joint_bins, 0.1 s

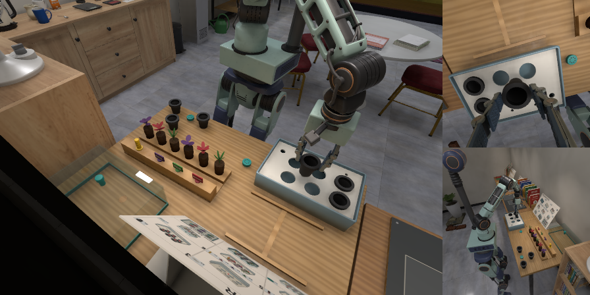R joints -33 49 31 86 -20 58 60, 330 446 175, -14 -3 -99, 14 -99 1, 56. Torso joints 443. Camera 812 505 644, -53 -43 -73, -65 76 3

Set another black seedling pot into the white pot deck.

124 135 127 118 127 131 129 81 129
